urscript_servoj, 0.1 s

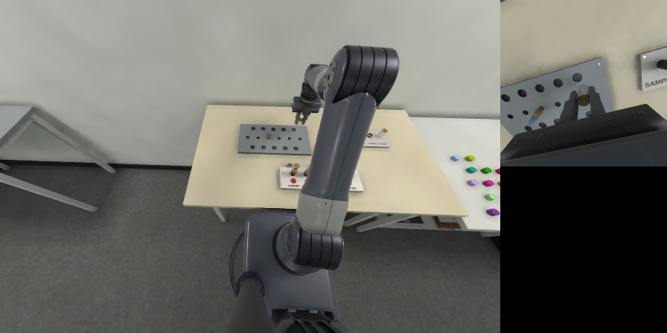R joints 6 47 68 0 65 -6, 597 -59 88, 0 0 -100, 0 -100 0, 22. Torso joints 505. Base. Camera 9 156 664, 50 2 -87, 4 -100 0
servoj([0.1096, 0.8193, 1.1869, -0.0014, 1.1290, -0.1116])
rq_move(205)
set_torso([0.505])
set_base([0.000, 0.000, 0.0000])

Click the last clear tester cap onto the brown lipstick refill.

servoj([0.1848, 0.7079, 1.3269, -0.0022, 1.1060, -0.1853])
rq_move(255)
set_base([0.000, 0.000, -0.0001])
